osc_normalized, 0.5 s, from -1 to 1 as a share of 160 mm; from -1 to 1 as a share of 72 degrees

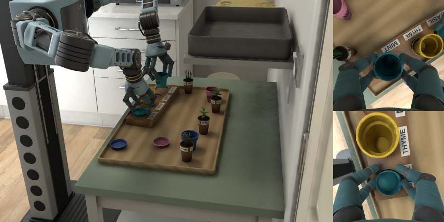R 373 -54 59, 8 28 -96, 97 -26 0, 30, tips 19 -26 130, 19 21 129, -19 34 131, -19 -34 131. L 407 119 120, 22 -17 -96, -61 -79 0, 40, tips 18 28 131, 19 -28 131, -19 -29 131, -19 29 131. Base. Camera 767 -1352 712, -20 87 -45, 98 21 -2

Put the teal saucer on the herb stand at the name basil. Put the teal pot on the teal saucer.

[0.000, 0.002, -0.010, 0.000, 0.000, 0.000, 0.03, 0.000, -0.081, 0.007, 0.000, 0.104, 0.017, 0.000, 0.105, 0.010, 0.000, -0.106, 0.010, 0.011, 0.003, 0.012, 0.000, 0.002, 0.069, 0.56, 0.000, 0.000, 0.000, 0.000, 0.000, 0.000, 0.000, 0.000, 0.000, 0.000, 0.000, 0.000, 0.000, 0.000, 0.000]
